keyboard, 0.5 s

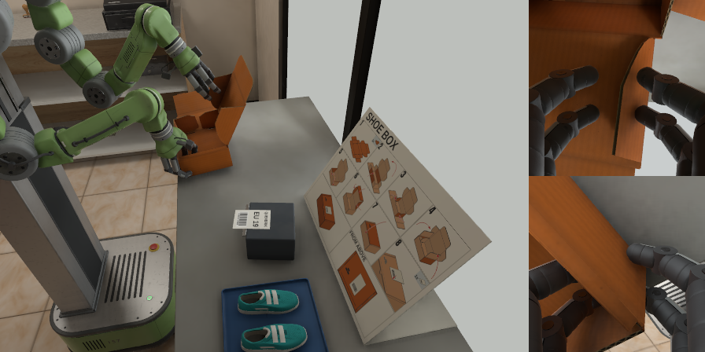R -249 632 824, 23 95 20, -42 29 -86, 16, tips 18 -16 143, 18 15 143, -18 13 144, -18 -8 142. L -175 468 1007, 55 84 2, -16 8 98, 30, tips 18 23 147, 18 -23 147, -18 -23 146, -18 24 147. Base. Camera 658, -1 63 78, 100 2 0

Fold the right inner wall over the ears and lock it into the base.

R> x15 L> a2 f15 s28 k9 e3 j17 x14 thumb 0 -4 -2 index 0 9 -3 middle 0 8 -2 ring 0 -9 -3
